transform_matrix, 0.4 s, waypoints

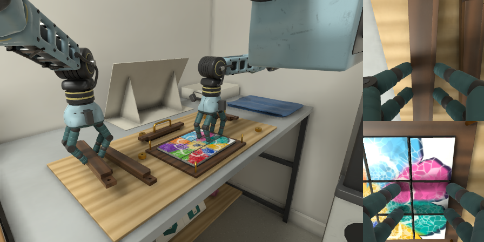R 325 -69 41, 0 -1 -100, 0 -100 1, 55, tips 19 -36 131, 19 36 131, -19 35 131, -19 -35 131. L 428 301 73, 0 0 -100, -11 -99 0, 24, tips 19 19 131, 19 -21 131, -19 -21 131, -19 19 131. Base. Camera -76 490 332, 65 -68 -34, -72 -69 -1
right matrix: 1.000 0.003 -0.003 0.325 0.003 -1.000 -0.006 -0.069 -0.003 0.006 -1.000 0.041; gripper: 0.055; thumb: 0.019 -0.036 0.131; index: 0.019 0.036 0.131; middle: -0.019 0.035 0.131; ring: -0.019 -0.035 0.131
left matrix: 0.994 -0.108 0.002 0.428 -0.108 -0.994 -0.003 0.301 0.003 0.002 -1.000 0.073; gripper: 0.024; thumb: 0.019 0.019 0.131; index: 0.019 -0.021 0.131; middle: -0.019 -0.021 0.131; ring: -0.019 0.019 0.131
base: 0.000 0.000 0.000

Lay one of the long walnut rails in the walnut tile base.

right matrix: 1.000 0.002 -0.002 0.353 0.002 -1.000 -0.005 -0.103 -0.002 0.005 -1.000 0.074; gripper: 0.051; thumb: 0.019 -0.031 0.131; index: 0.019 0.032 0.131; middle: -0.019 0.031 0.131; ring: -0.019 -0.031 0.131
left matrix: 0.863 -0.505 -0.001 0.423 -0.505 -0.863 0.000 0.209 -0.001 0.000 -1.000 0.103; gripper: 0.009; thumb: 0.019 0.005 0.125; index: 0.019 0.002 0.122; middle: -0.019 0.000 0.122; ring: -0.019 -0.001 0.122
